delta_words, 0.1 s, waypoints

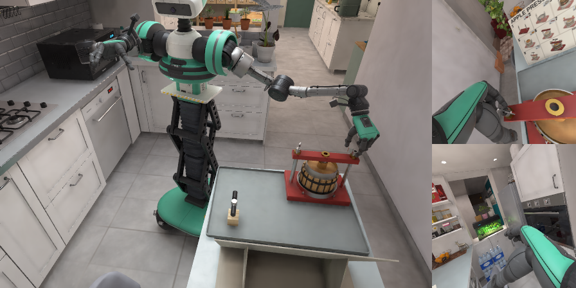R -349 310 879, 34 44 -84, -81 -32 -49, 96, tips 15 -12 123, 21 106 124, 4 106 125, -13 107 122, -28 104 102. L 518 602 769, -1 100 0, -24 0 97, 38, tips 13 1 124, 15 -61 126, 7 -45 63, -10 -43 56, -21 -41 51. Base. Camera 826, 0 59 81, 100 0 0

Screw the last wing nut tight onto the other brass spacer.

R away 1t500500500i500500500 L left 20 up 7 away 4 tipaway 0 close 1t500499500i500503499m500500500r500500500l500500500 B500500500
